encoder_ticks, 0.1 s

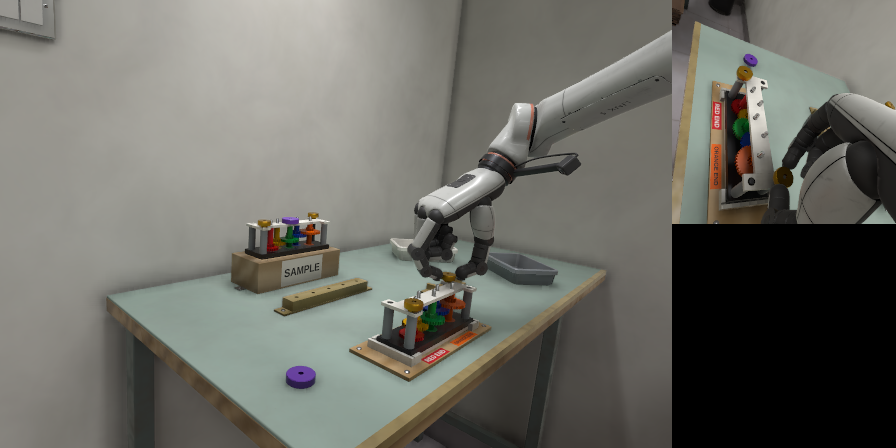R joints -10 12 97 14 86 -123, 531 220 873, 0 0 -100, -10 100 0, 11, tips 26 43 154, 25 89 156, 9 63 101, -14 59 91, -30 58 82. Torso joints 302. Base. Camera -83 515 1065, 97 -16 -17, -15 -99 7
1936,2183,3152,2209,3026,644,11,26,43,154,25,89,156,9,63,101,-14,59,91,-30,58,82,302,0,0,2048

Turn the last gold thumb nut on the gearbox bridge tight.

1936,2183,3152,2210,3027,643,15,18,41,154,32,90,156,9,63,101,-14,59,90,-30,58,82,302,0,0,2048
